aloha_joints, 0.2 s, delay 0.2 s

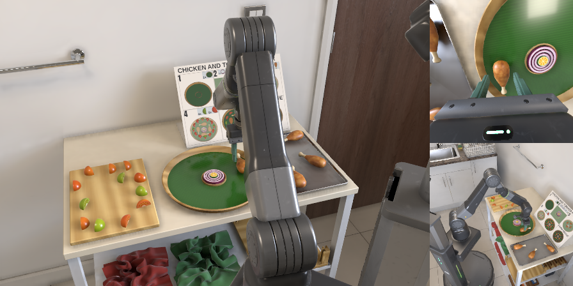R joints 50 49 81 0 51 -2, 356 -456 64, 0 0 -100, 75 66 0, 53. Torso joints 454. Base. Camera -109 560 866, 41 -72 -56, -87 -49 -1
[0.875, 0.851, 1.406, 0.004, 0.882, -0.033, 0.49, 0.454, 0.000, 0.000, 0.000]

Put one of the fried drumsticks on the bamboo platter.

[0.876, 0.854, 1.406, 0.003, 0.875, -0.034, 0.49, 0.454, 0.000, 0.000, 0.000]
